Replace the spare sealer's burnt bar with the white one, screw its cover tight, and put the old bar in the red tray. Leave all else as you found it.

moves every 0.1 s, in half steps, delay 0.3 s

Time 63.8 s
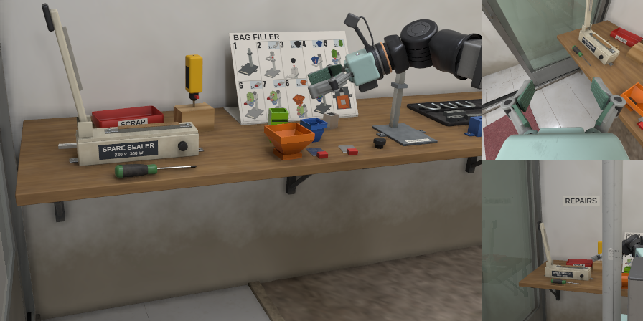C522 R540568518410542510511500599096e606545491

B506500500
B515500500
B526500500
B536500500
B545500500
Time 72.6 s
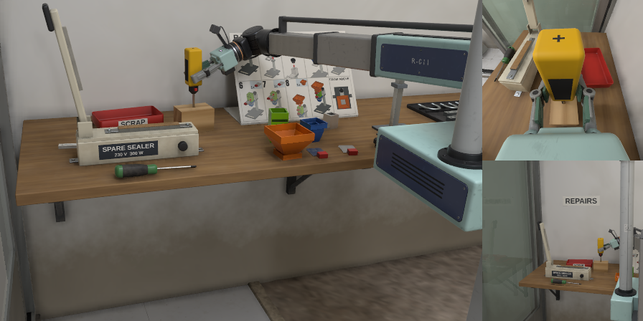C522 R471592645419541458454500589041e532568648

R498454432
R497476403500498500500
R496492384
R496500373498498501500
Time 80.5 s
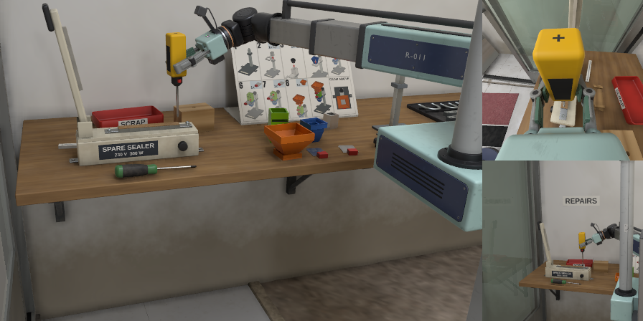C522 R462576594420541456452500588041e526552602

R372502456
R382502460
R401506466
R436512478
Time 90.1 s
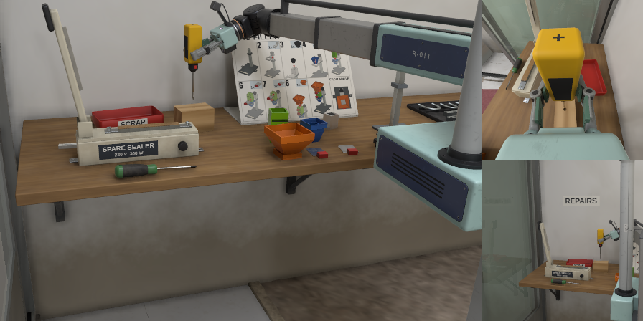C522 R471577645419540457454501589041e532554649

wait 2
R501510502
R504520503501502502500
R502526504
R504522503
R501520502
R500520500
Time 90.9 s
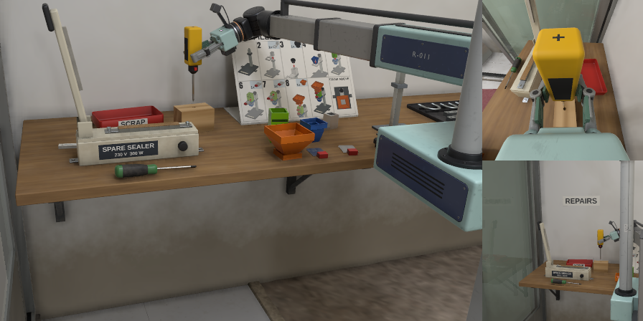C522 R471579645418539458454501589041e532556649

R500520500
R502518499
R502512499
hold
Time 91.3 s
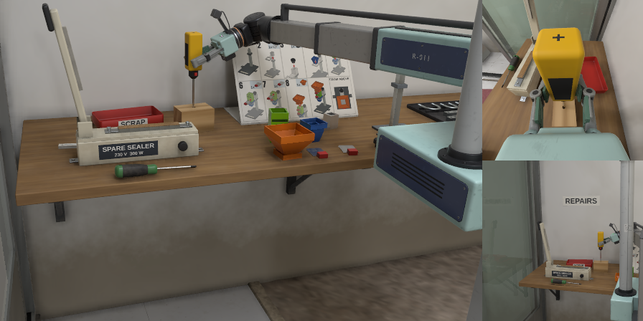C522 R471583645418539458454500589041e532559649

hold
hold
R500514500
R500528500
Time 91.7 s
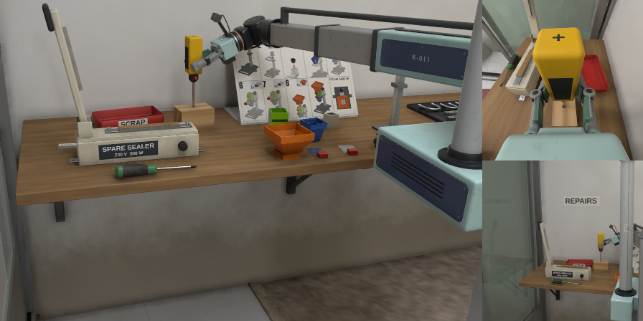C522 R471585645418539458454500589041e532562649

R500546500
R500554500
R500554500
R500546500
R500532500
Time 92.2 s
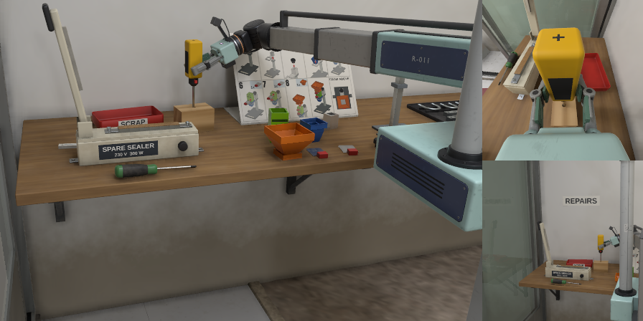C522 R471589645418539458454500589041e532565649

R500520500
hold
hold
hold
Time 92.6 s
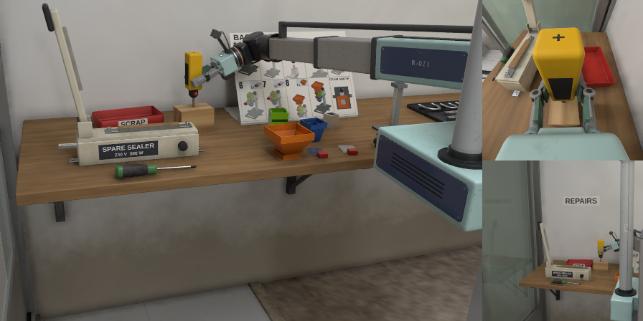C522 R471598645418539458454500589041e532573649

hold
R500500500500500500526
hold
hold
hold
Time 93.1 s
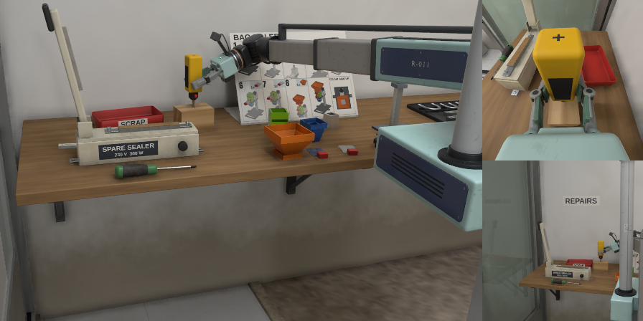C522 R471599645418539458454500589041e532574649

hold
hold
R513498505
R537494517502500499500
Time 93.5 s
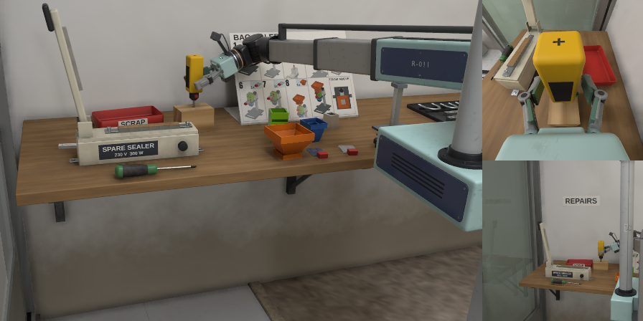C522 R471599645418539458454500589068e532574649

R563488520503500496500
R581486511504502494500
R581490478505504488500
R571496432506504481500
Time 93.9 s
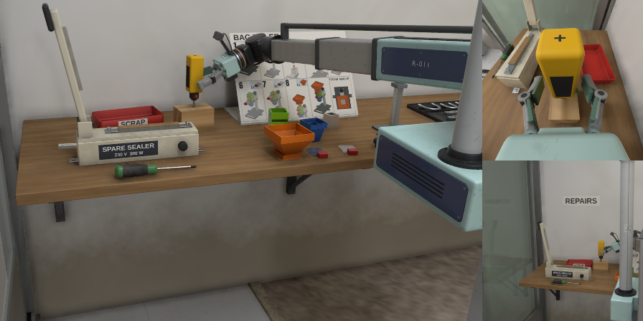C522 R475598647418540458454500589068e534573649

R545502396509504478500
R513504378510506475500
R478506382510506475500
R446506395508506476500
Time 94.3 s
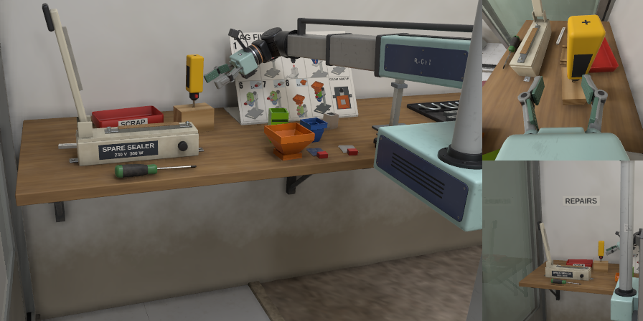C522 R488597642421547461456501590068e545569645

R425504410509506478500
R415504417507506479500
R412504421508506480500
R410504422508506480500
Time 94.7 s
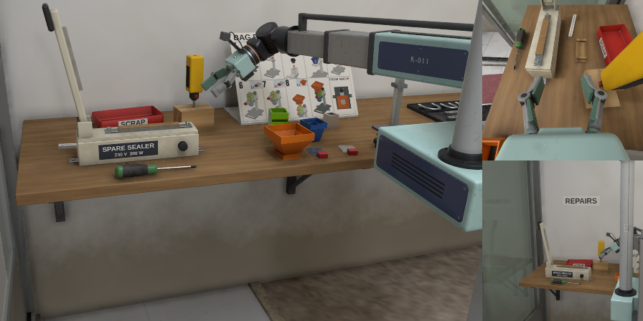C522 R484598622427560467459502591068e542563623

R408504422508506480500
R408502422508506480500
R411504423508506480500
R411504423509506482500
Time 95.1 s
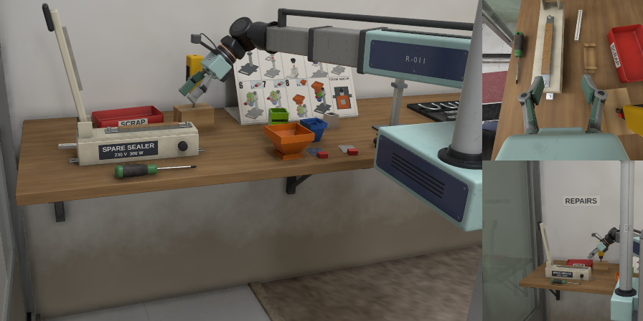C522 R469599609434570472463502593068e526558609

R422502431509504482500
R437502444506504486500
R457500463505504491500
R477500480
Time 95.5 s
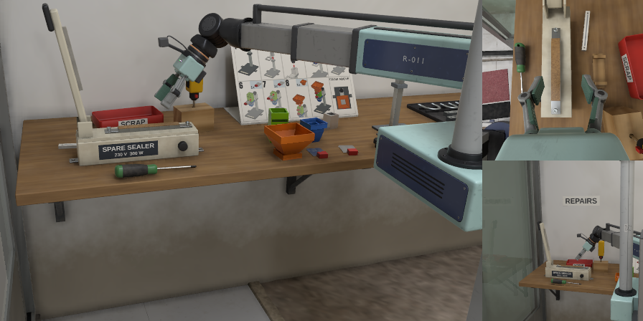C522 R454600595442578478466501594068e509555595

hold
hold
hold
R502522499500498500478
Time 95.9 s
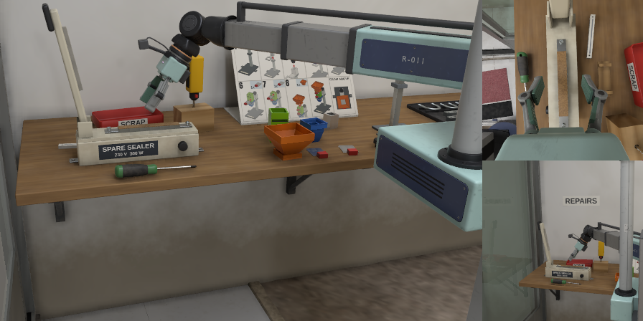C522 R447600589446582482468500595068e499553586

R504542500
R504556500
R504554500
R504548500
R503540501
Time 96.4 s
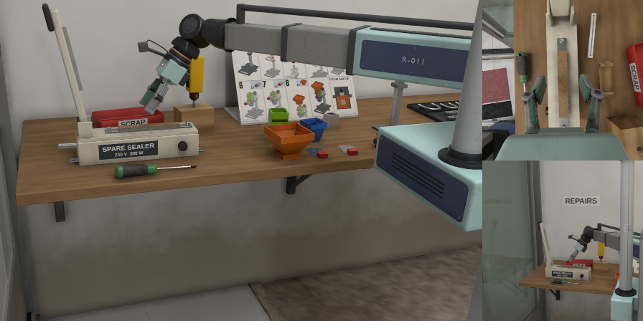C522 R447602589446582481468500595050e499555586

R500526500
R500514500
hold
hold
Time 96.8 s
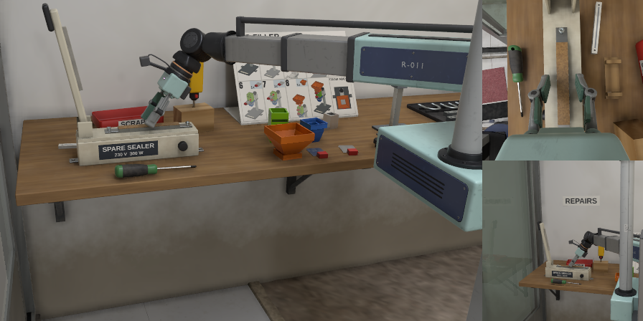C522 R447611589446582481468500595046e499563586

hold
R500500500500500500471
hold
hold
hold
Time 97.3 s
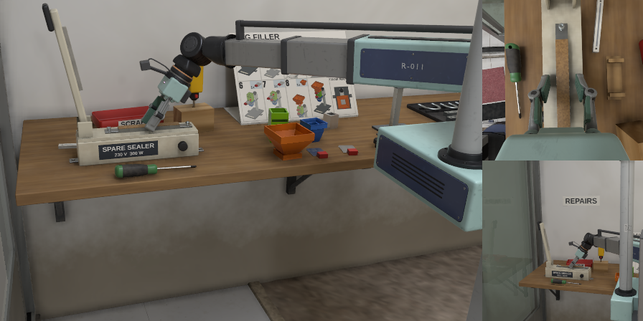C522 R447613589446582481468500595046e499564586

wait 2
R500498500500500500493
R500494500500500500504
R500486500
R500478500
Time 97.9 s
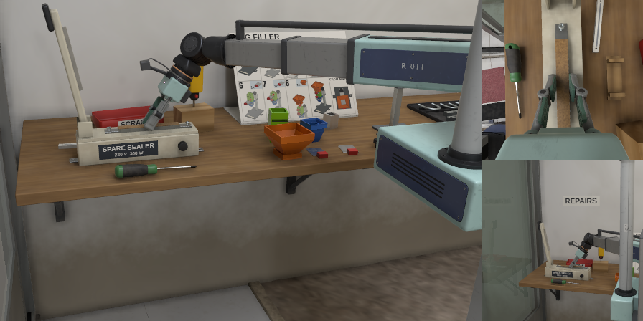C522 R447613589446582481468500595023e499564586

R500470500
R500462500
R500466500
R500476500
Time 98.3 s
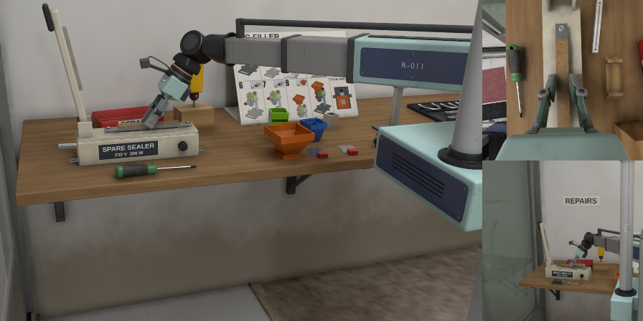C522 R447611589446582481468500595023e499563586

hold
hold
hold
R535500490
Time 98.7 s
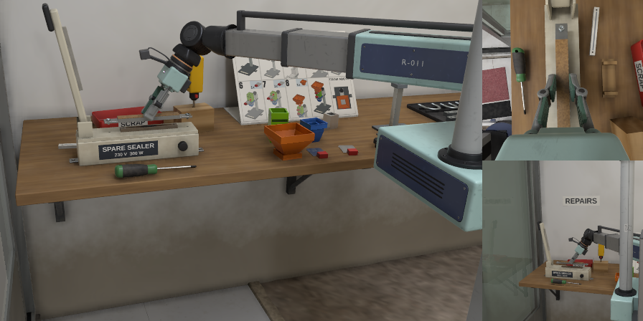C522 R447605589446582481468500595023e499558586

R572500478
R611498468
R628498462
R638500459
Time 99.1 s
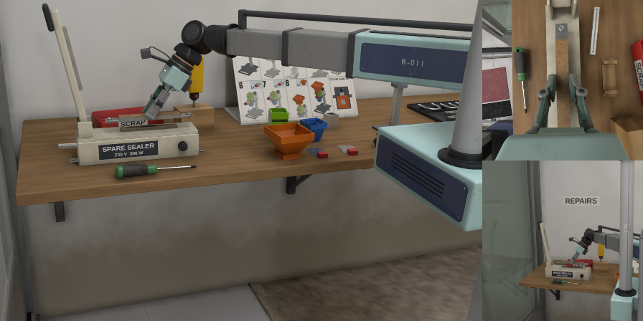C522 R450605588446582481468500595023e500558586

R635506458
R617530465
R590560474
R553588485
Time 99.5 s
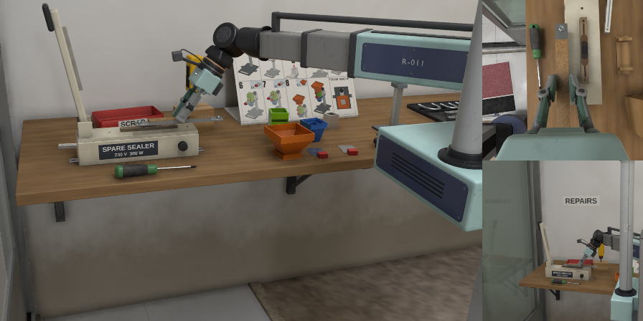C522 R471605582445582481468500595023e520557579

R525602492
R508596498
R502580499
R500556500
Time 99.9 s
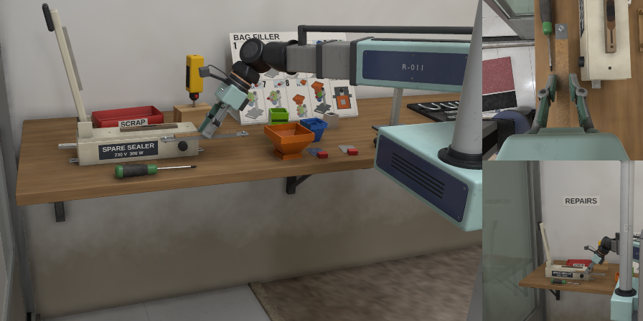C522 R486615578445582481468500595023e536564574

R500536500
R501520502
hold
hold
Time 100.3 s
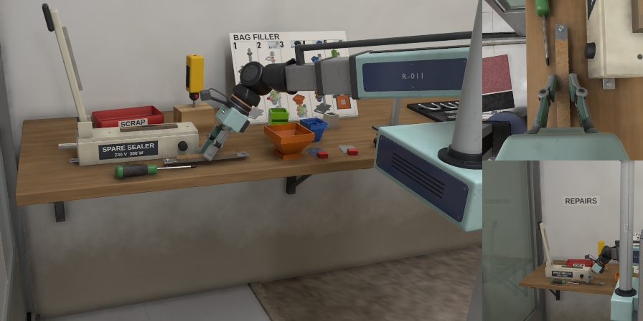C522 R486629578446582481468500595023e537576574

hold
R500500500500500500523
hold
hold
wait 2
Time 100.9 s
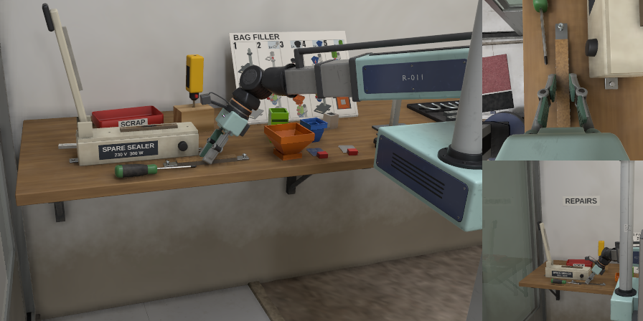C522 R486630578446582481468500595023e537578574

hold
hold
hold
R500494500
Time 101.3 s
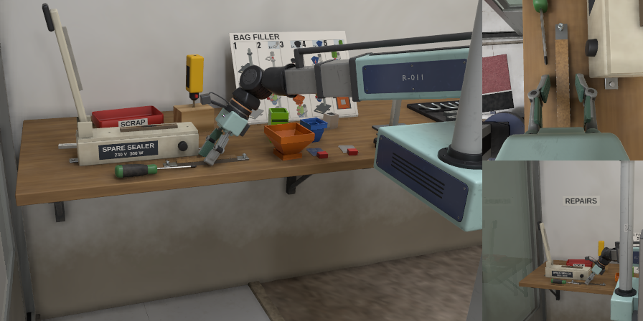C522 R486630578446582481468500595046e537578574

R500472500
R500446500
R500418500
R499402498
R497394499
R490394503
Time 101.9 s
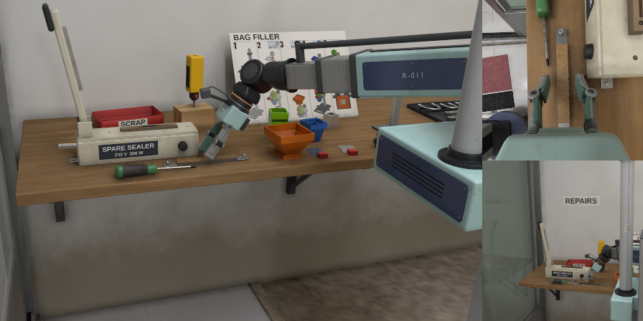C522 R486625578446582481468500595046e537575574

R459412511
R426436521
R394466530
R379486535
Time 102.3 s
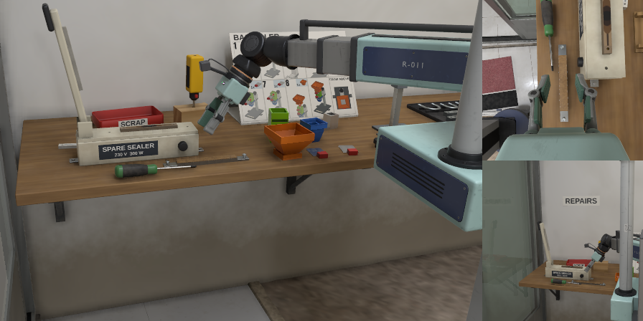C522 R485607578446582482468500595046e536561574

R372496538
R372498538
R385500534
R404500527
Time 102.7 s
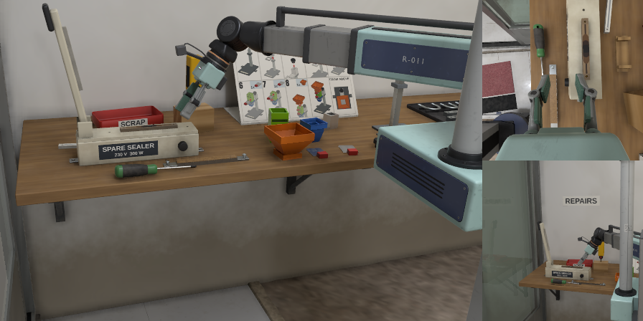C522 R468601583446582481468500595046e522554578

R439500517
hold
R492498502
hold
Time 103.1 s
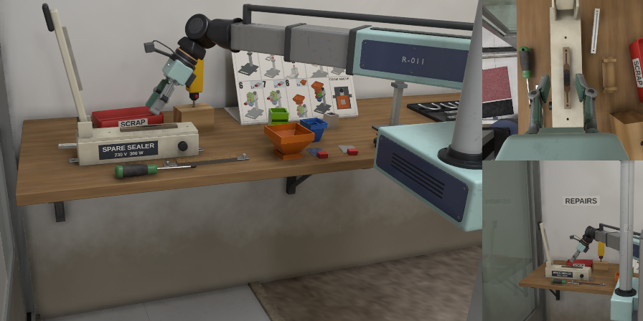C522 R449601588446582481468500595046e503554585

hold
hold
R501518502500502500500
R501536502
R501550502
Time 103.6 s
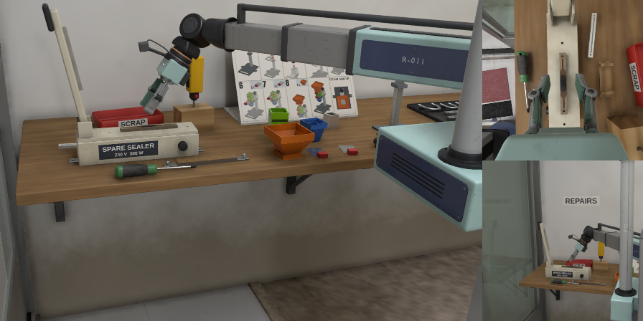C522 R447601589446582481468500595046e499554586

R501550502
R500544500
R500536500
R500524500
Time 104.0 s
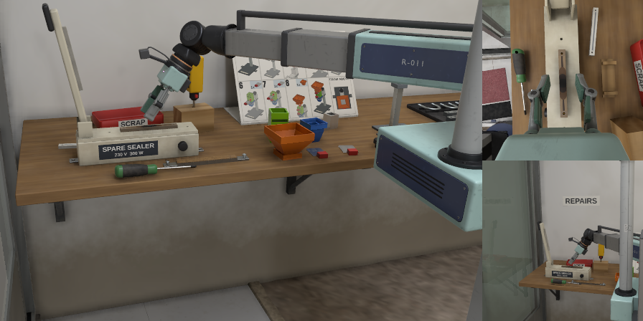C522 R447607589446582482468500595046e499558586

hold
hold
hold
R500500500500500500466
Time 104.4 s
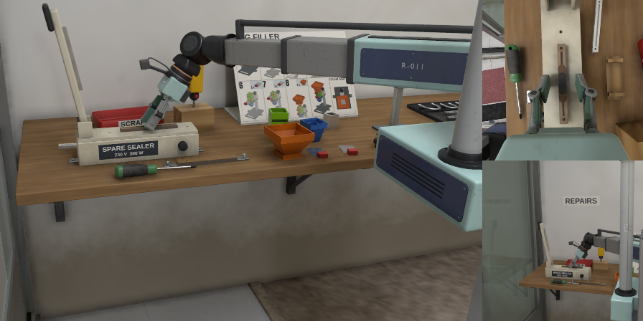C522 R447612589446582482468500595046e499564586

hold
hold
hold
hold
hold
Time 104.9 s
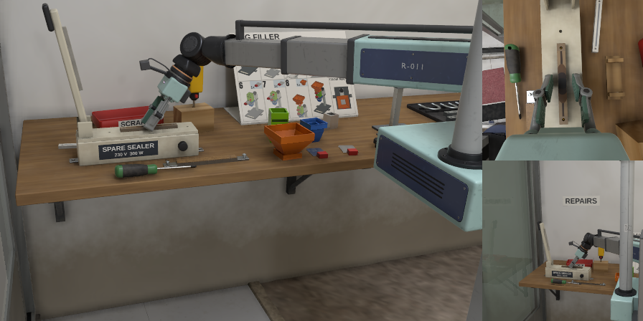C522 R447613589446582482468500595024e499564586

R500498500
R500496500
R500492500
R500486500
R500480500
R500474500
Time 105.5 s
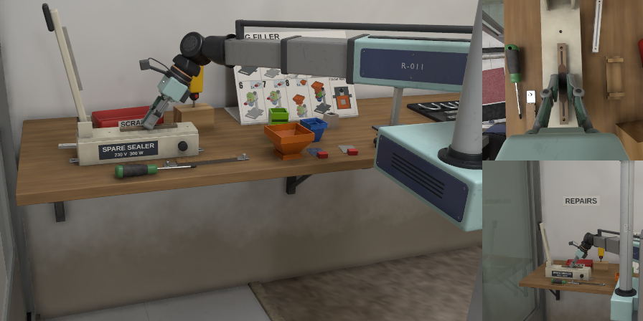C522 R447612589446582482468500595015e499564586

R502470499
R502478499
R500486500
hold
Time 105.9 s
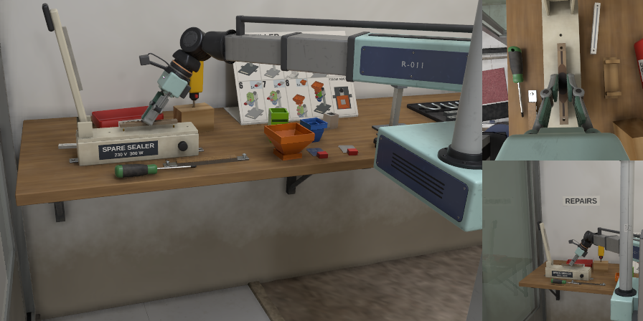C522 R447609589446582482468500595015e499561586

hold
R500500500
hold
R484500508
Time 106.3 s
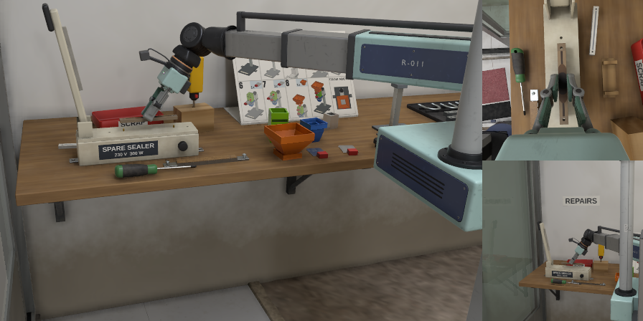C522 R447606589446582482468500595015e499559586

R454500525
R418500542
R392500557
R378500564
R372500570
R369500569
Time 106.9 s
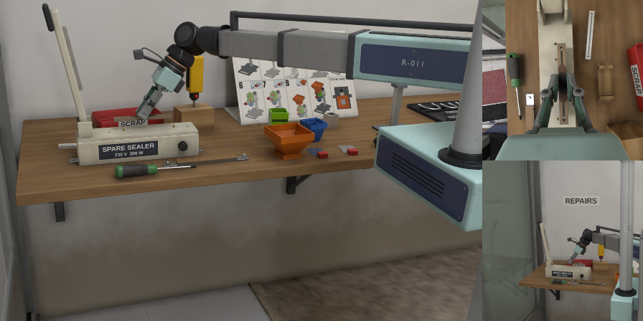C522 R441606592446582482468500595015e493559590

R369500569
R374506566
R381518565
R404544554
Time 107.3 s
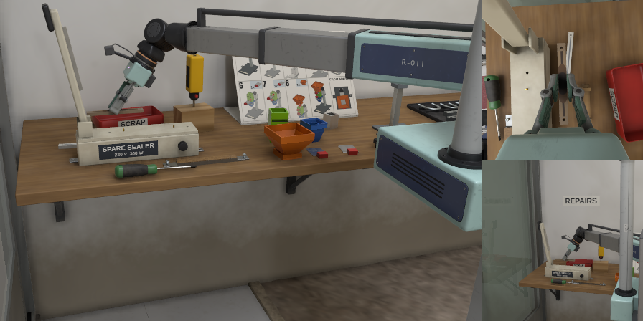C522 R420607604446582481468500595015e472559601

R437576535
R470596517
R491598504
R498584501
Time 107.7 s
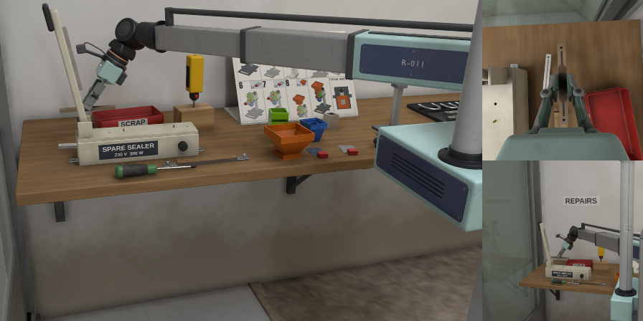C522 R399609614446582482468500595015e451562612

R502562499
R500540500
R502520499
hold
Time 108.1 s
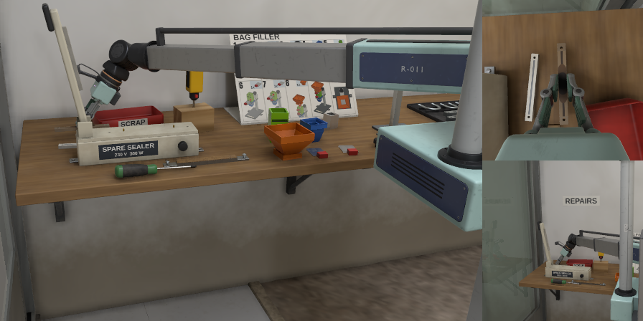C522 R395625616446582482468500595015e447576614

R500502500
hold
hold
hold
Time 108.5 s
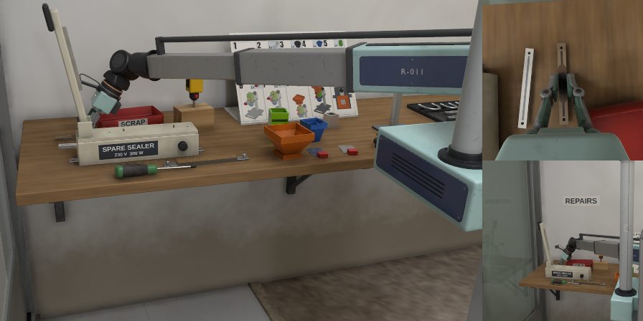C522 R395630616446582482468500595015e448581614

R500500500500500500519
hold
hold
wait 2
R500498500
